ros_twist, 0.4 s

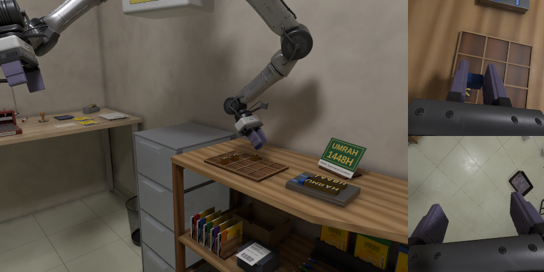R 517 -32 1202, 0 35 -94, 72 65 24, 94. L -117 332 955, 16 70 -70, 97 -22 -1, 25. Camera 889 738 1260, -81 -53 -26, -55 84 0

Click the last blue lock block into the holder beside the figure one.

right_twist: {linear: {x: 0.000, y: 0.000, z: 0.000}, angular: {x: 0.00, y: 0.00, z: 0.00}}
right_gripper: {position: 0.094}
left_twist: {linear: {x: 0.088, y: 0.223, z: 0.000}, angular: {x: 0.54, y: -0.14, z: 0.00}}
left_gripper: {position: 0.000}
